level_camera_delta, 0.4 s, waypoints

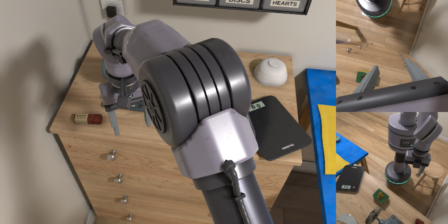R -106 660 505, 0 100 -1, -95 0 -32, 70. Camera 862, -2 77 64, 100 2 0

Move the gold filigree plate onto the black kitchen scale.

R600552618501538500494
